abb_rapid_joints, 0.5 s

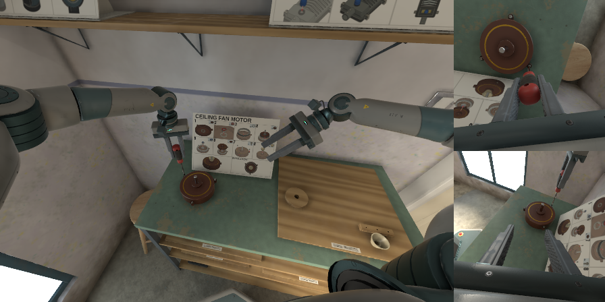R joints 86 80 -95 114 -48 51 -66, 511 -298 1150, 13 77 -62, 99 -17 0, 60. L joints 97 10 -113 73 -76 72 52, 692 22 1050, -1 0 -100, 13 99 0, 33. Torso joints 859. Base. Camera 134 -27 1587, 68 -21 -70, -29 -96 0
T_ROB_R: MoveAbsJ [85.6,79.7,-94.7,113.5,-48.1,51.2,-66.1], vmax, fine, tool0;
T_ROB_R: g_MoveTo 60.3;
T_ROB_L: MoveAbsJ [96.8,10.0,-113.0,72.6,-76.4,71.5,51.8], vmax, fine, tool0;
T_ROB_L: g_MoveTo 32.7;
Set_torso [858.6];
Set_base [0.0,0.0,0.0];

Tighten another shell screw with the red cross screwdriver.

T_ROB_R: MoveAbsJ [85.5,79.7,-94.8,113.5,-48.1,51.1,-66.3], vmax, fine, tool0;
T_ROB_L: MoveAbsJ [99.5,8.3,-118.6,72.2,-71.2,67.8,121.2], vmax, fine, tool0;
T_ROB_L: g_MoveTo 22.8;
Set_torso [859.6];
Set_base [0.1,0.0,0.0];
